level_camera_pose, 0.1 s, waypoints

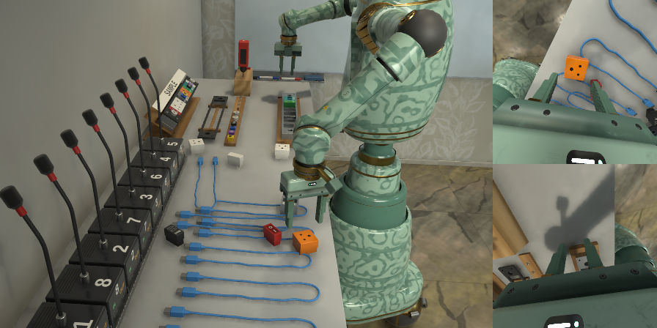R 177 562 1898, 0 100 0, 100 0 -8, 34. L 140 600 870, 0 100 0, -96 0 -29, 63. Base. Camera 1474, 1 47 88, 100 -1 0
R544641725500600500600500492034 L535650467500600500404500471063 B500500500

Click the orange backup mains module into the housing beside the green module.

R544641725500600500600500493034 L536651465500600499404500472063 B499500500
